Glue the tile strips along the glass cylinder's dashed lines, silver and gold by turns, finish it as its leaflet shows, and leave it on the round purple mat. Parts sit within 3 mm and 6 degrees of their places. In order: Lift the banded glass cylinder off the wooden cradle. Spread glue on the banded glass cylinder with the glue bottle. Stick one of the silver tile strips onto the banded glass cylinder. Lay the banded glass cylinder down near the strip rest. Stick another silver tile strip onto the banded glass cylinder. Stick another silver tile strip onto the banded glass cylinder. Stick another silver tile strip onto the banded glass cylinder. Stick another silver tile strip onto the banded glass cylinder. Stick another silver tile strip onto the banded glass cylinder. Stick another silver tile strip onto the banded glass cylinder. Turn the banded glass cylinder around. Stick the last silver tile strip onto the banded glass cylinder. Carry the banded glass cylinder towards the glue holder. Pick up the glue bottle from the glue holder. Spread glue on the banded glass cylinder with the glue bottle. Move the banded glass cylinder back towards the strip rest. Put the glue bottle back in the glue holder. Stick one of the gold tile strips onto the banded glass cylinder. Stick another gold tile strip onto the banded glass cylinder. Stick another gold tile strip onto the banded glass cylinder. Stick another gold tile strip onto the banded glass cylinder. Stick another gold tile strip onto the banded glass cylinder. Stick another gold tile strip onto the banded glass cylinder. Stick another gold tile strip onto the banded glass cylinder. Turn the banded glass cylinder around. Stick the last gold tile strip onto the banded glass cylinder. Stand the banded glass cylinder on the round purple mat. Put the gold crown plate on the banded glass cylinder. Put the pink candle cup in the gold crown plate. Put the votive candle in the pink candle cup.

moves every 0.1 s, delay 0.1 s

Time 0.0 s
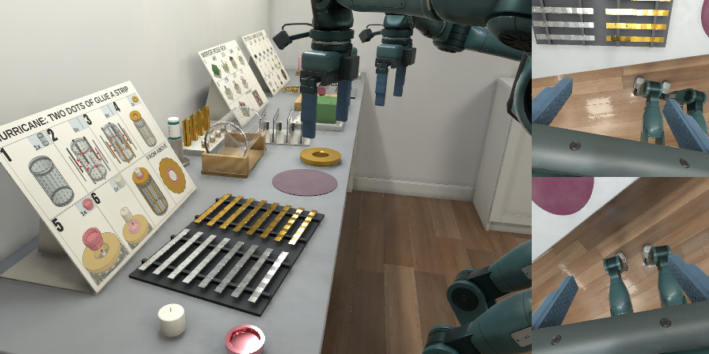C523 R574560508501600500556500583110e625525559 L527552430499600500556501583110e573501370

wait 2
L498500500501500501500
L495499499502500502500
L492499498503500503500
L489499497503499505500e504501495
L486499496504499506500e506501493
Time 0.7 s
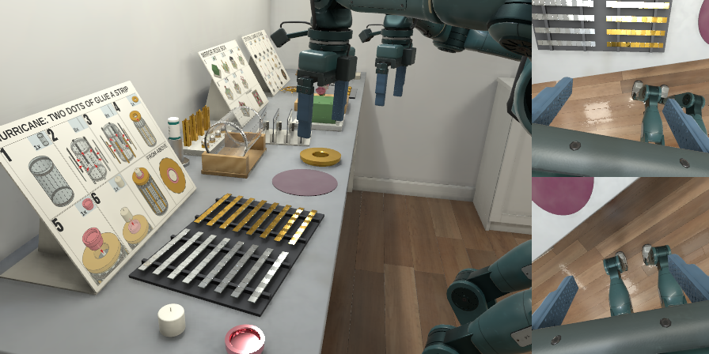C523 R574560508501600500556500583110e625525559 L524552430495600503556500583110e573502369

L483497495506499508500e506504492
L479497494507499509500e506507490
L477496493507500511500e506508489
L475495493507500512500e506509489
L473494492508500513500e507511488
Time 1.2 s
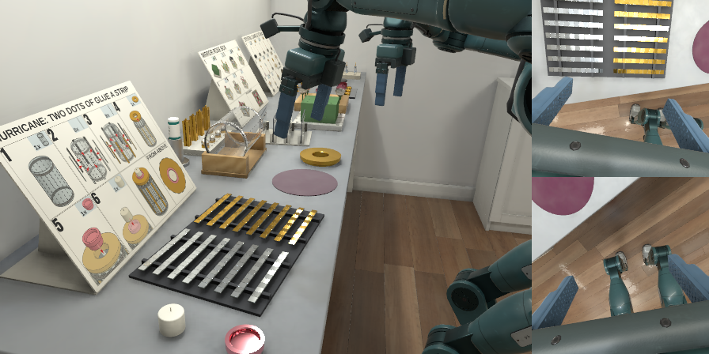C523 R574560508501600500556500583110e625525559 L514550426479597514555500584110e576504365

L470494491508500515500e507513488
L469492491508500516500e506515488
L468491491508501517500e506517488
L467490492508502518500e505518489
L467489493508503519500e504520490
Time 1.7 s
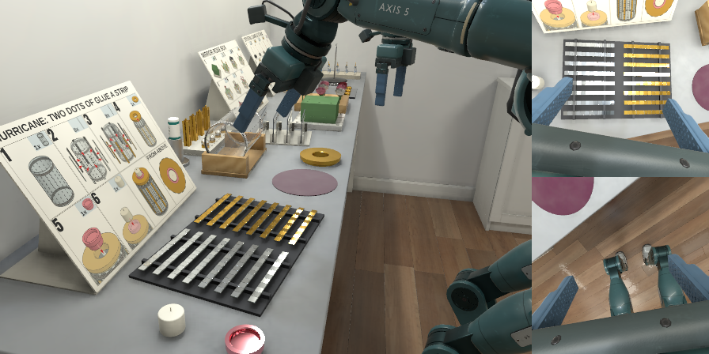C523 R574560508501600500556500583110e625525559 L497546421453583528555504583110e579511358

L467487495507503521500e503521491
L468485497507503522500
L470483501506504523500e499524495
L471481505505505524500e496525498
L473478509504506525500e493524501
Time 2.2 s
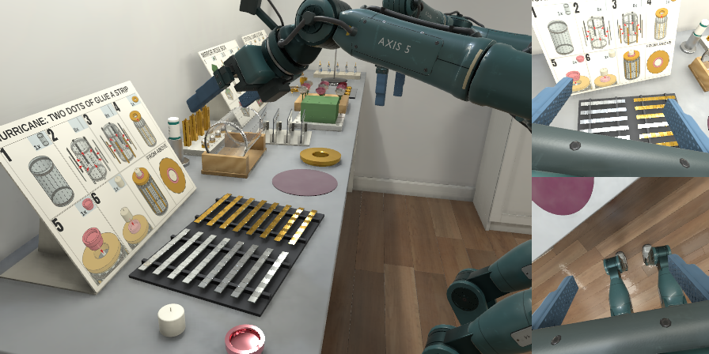C523 R574560508501600500556500583110e625525559 L480538419427555541557517580110e580523354

L477475514503507526500e492520503
L481473520502508527500
L485472525501508528500e488519509
Re501499500 L489473529499508528500e486516511
Re501500500 L493475533495509529500e485512513
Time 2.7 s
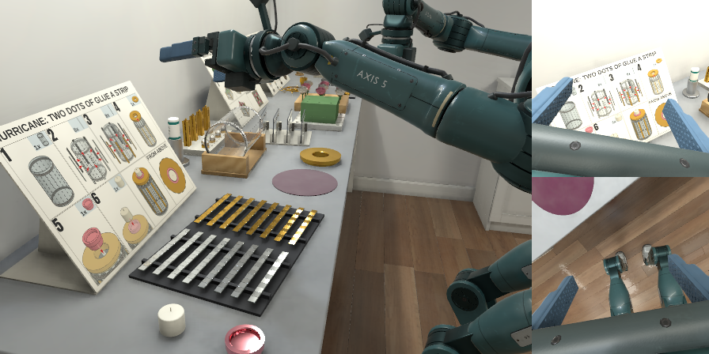C523 R574560508501600500556500583110e625525559 L469524429416514553554543573110e575535357

L496476536491508532500e482510516
L498477537486507537500e482507517
L501478538481506543500
L506478539477506548500
L512484541474506549500
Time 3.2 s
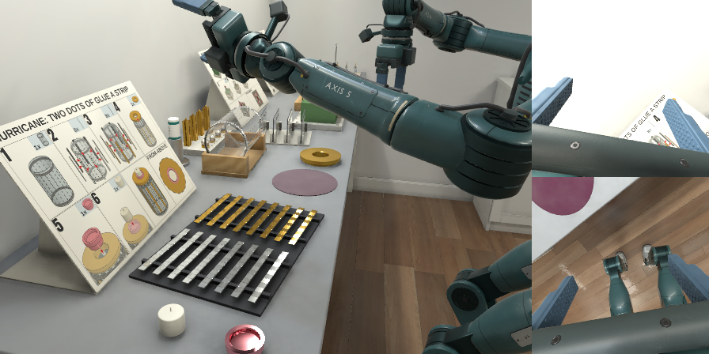C523 R574560508501600500556500583110e625525559 L468512448429476566517586549110e566540366

L519491542472507549500e485494519
L526502544472508548500e486490518
L530510544471511547500e487489519
Re500500500 L532520542470513546500e488488520
L531530536470515544500e489487520
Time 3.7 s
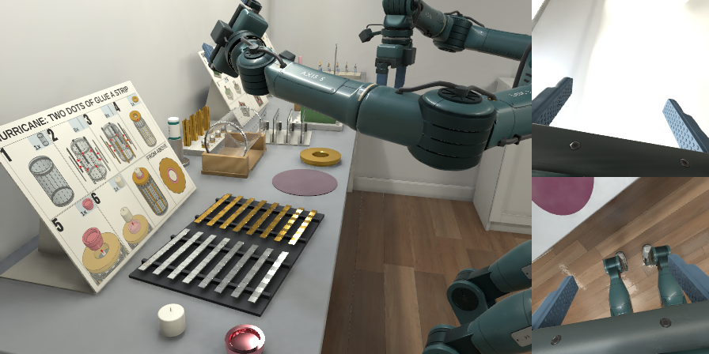C523 R574560508501600500556500583110e625525559 L480512472468473591440580503110e557536376

L529536527469516542500e491484518
L525542517468517539500e492483517
L520544506468518536500e494480516
L514545496468519533500e495479516
L507543485468519530500e497480515
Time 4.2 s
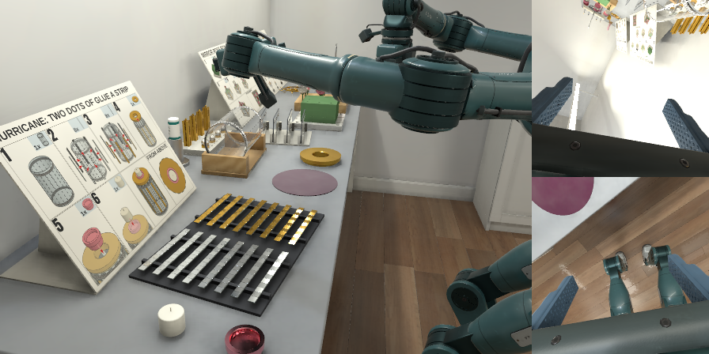C523 R574560508501600500556500583110e625525559 L493533482503522598401517500110e553528386

L502539475468518526500e497481514
L497533467468516522500e500479512
L494525461469514519500e500478511
L491517456470513516500
L490510454471511512500
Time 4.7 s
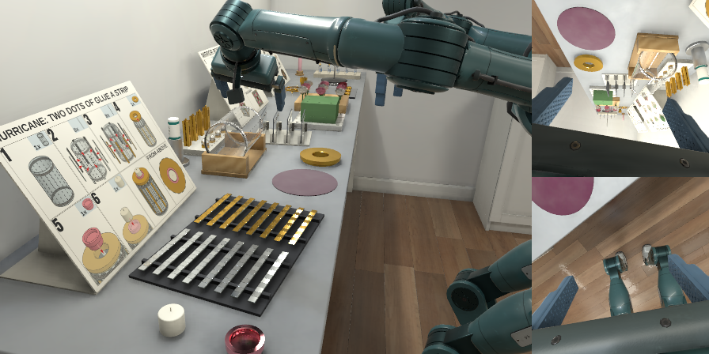C523 R574560508501600500556500583110e625525559 L493551466509575565407484532110e552517392

L490504454473509510500
L491499455476508508500e504483507
L493494457478506506500
L494491461480504505500
L496490467483503503500
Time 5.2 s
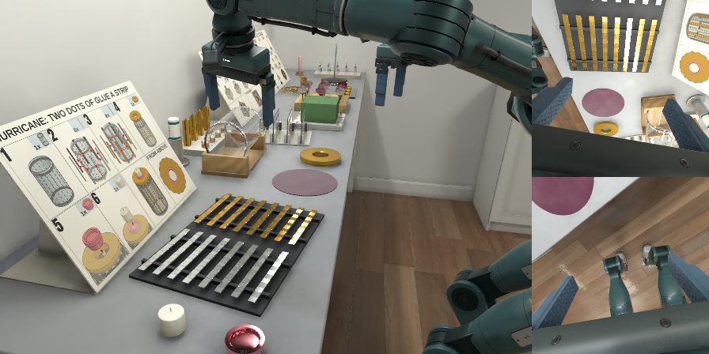C523 R574560508501600500556500583110e625525559 L489551441503597524415490552110e554509396

L497490472486502502500
L498490477489501502500
L499492482491501501500
L499494488494501501500
L499497494497500501500
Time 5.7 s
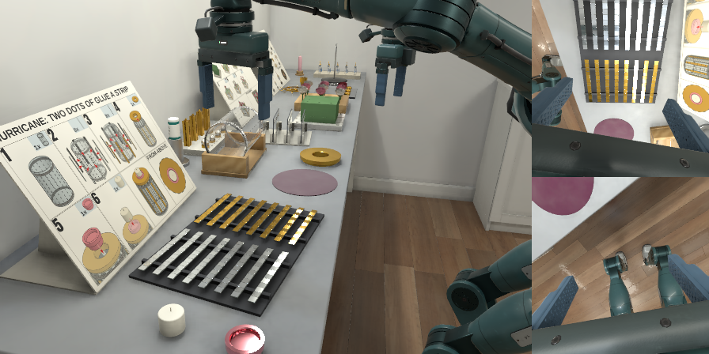C523 R574560508501600500556500583110e625525559 L488546428500600502417499556110e555504397

hold
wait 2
R500499500 L500499500
R500493500e500494500 L500494500e500492502
R500485500e500486500 L500485500e500484502
R500480500e500481500 L500480501e500480502
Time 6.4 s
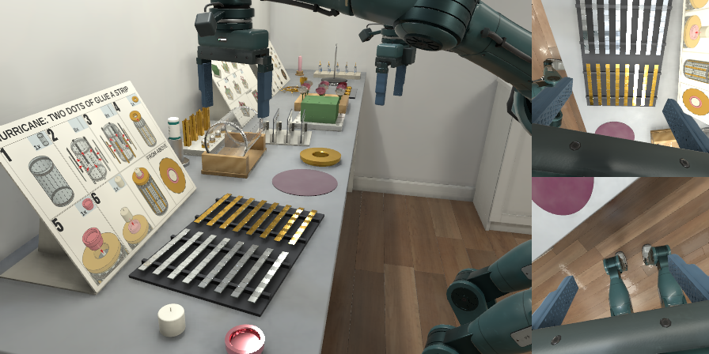C523 R574559508501600500556500583110e625524559 L488544427500600500417500556110e555503398

R500482500e500482500 L500481500e499481501
R500488500e500486500 L500487500e499485499
R500495500
hold
hold
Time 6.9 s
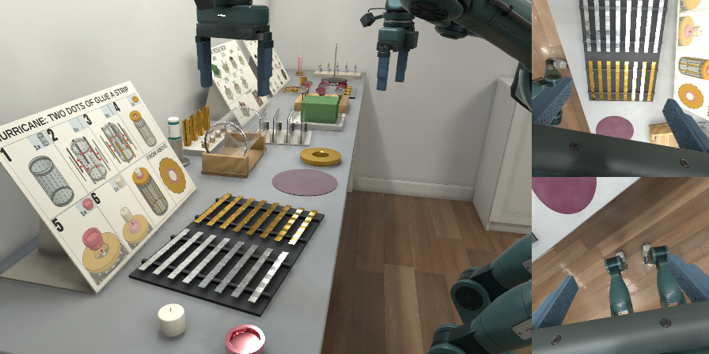C523 R574551508501600500556500583110e625516559 L488536427500600500417499556110e555495398

hold
hold
B502500502
B509500508
B522501517
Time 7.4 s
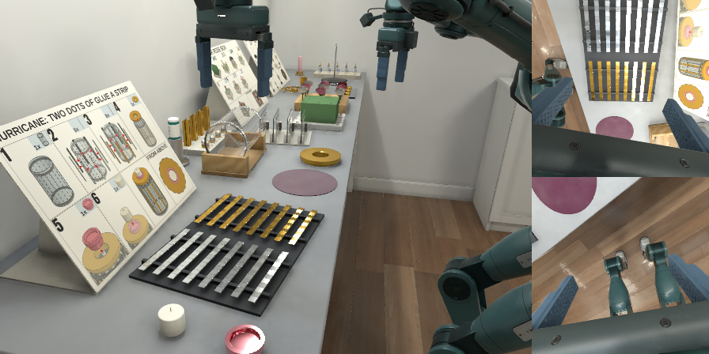C523 R573551508501600500555500583110e625516559 L487536427499600500417499555110e555495397

B535502527
B546503536
B554504543
B560505548
B563505551
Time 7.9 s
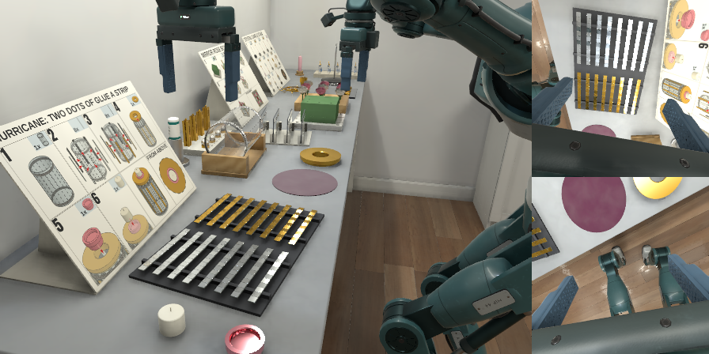C523 R548551507501600500545500589110e597516563 L473536416499600500410499545110e545495395

B564505552
B562505550
B556505545
B548504539
B538502531
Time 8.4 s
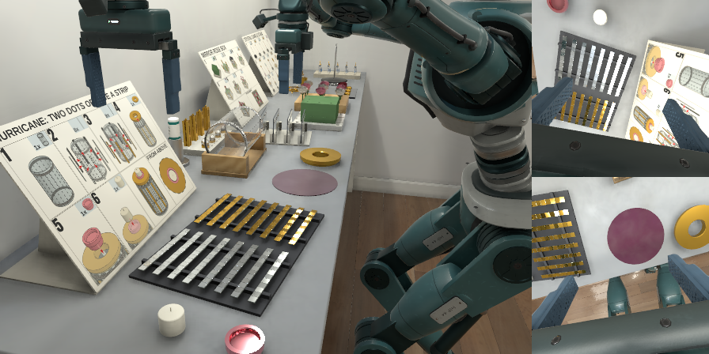C523 R512551500501600500528500596110e549516564 L454537396500600500404500527110e529495389

B527501522
B515501512
hold
hold
hold
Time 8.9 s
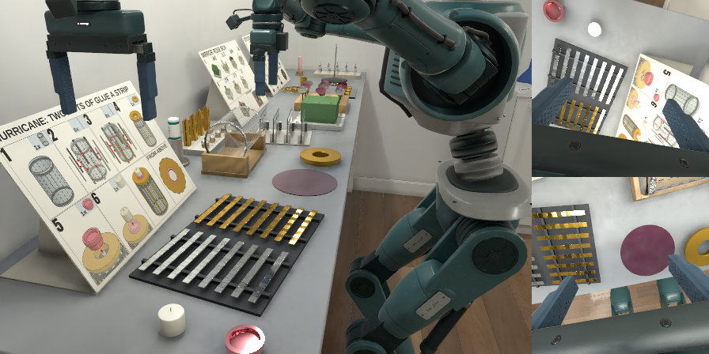C523 R501551496501600500522500598110e530516561 L450537389500600500402500522110e523495386

hold
hold
hold
hold
R499494510496505498460e505491512
R497488522492512495460e512484527
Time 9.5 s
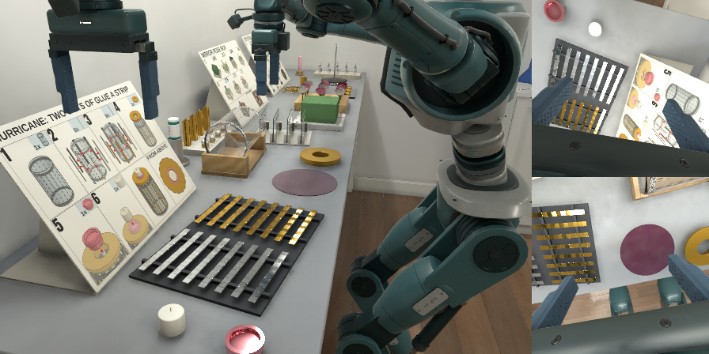C523 R501551496501600500522500598110e531516561 L450537389499600500402499522110e524495386

R495483536487519492460e519488541
R494483545482524490460e522501547
R492487550480527488460
R491493553480528487460
R490496553480529488462
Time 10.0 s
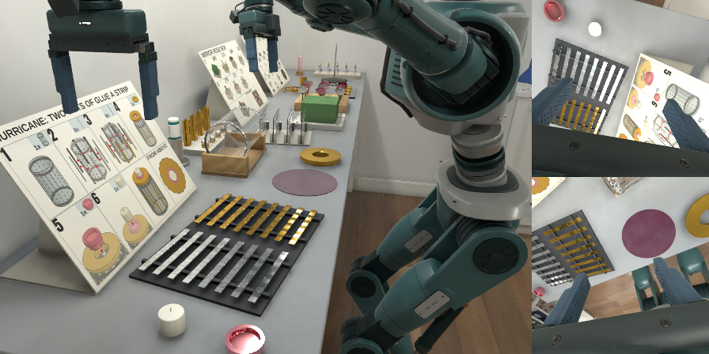C523 R498544515511595472557517581073e540515582 L450537389500600500402499522110e524495386

R489497553480529488500
R489499554480529488500
R488503554480528488500
R488510551481527489500
R488519547483525489500
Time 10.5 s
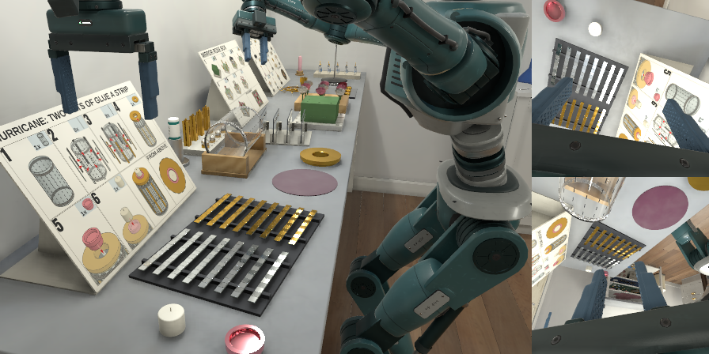C523 R492543544506575434593520531035e556526602 L450537389499600500402499522110e524495386

R490529541485521491500
R491537535488517493500
R493543527491514494500
R494545520493511495500
R495547515494508497500
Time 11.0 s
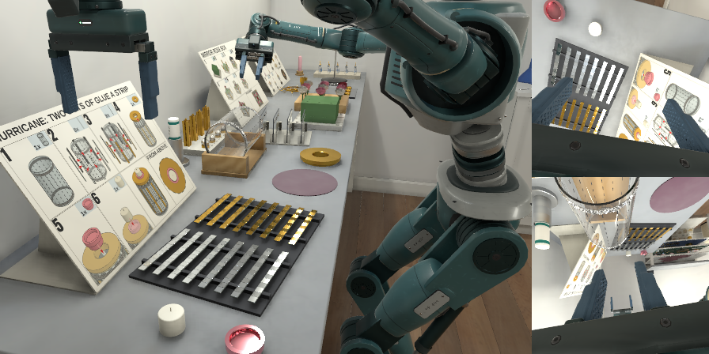C523 R487559565488557418599507491035e567538608 L450537389499600500402499522110e524495386

R496546514495507498500
R497540511496506498500
R498530508497504498500
R498517504499502499500
R499506502
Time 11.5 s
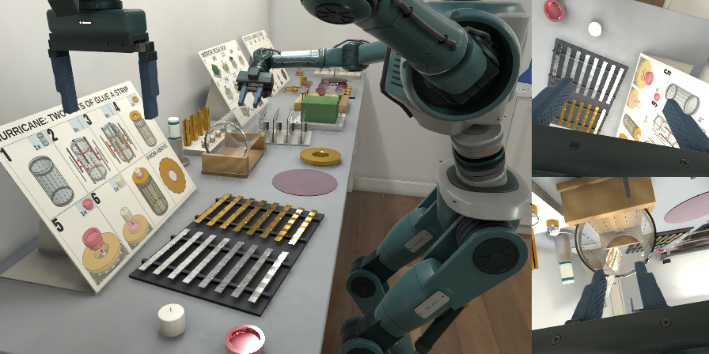C523 R485581572481550415598500478035e569548607 L450537389499600500402499522110e524495386

hold
hold
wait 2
R498508491
R496517481
R495522474500499499500
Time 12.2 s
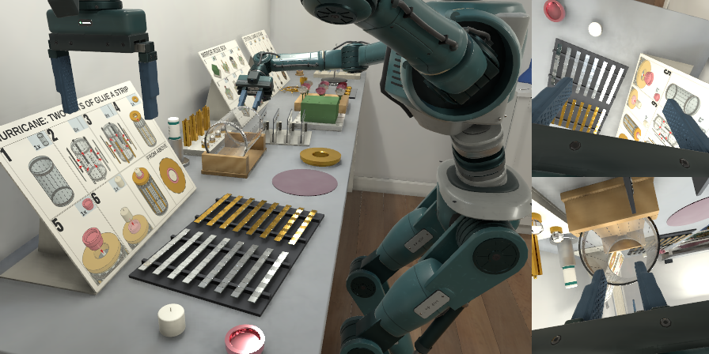C523 R484584571480550416597500477035e569549606 L450537389499600500402499522110e524495386

R494521472
R493519472
R493516473
R494514477
R496510482500500500540
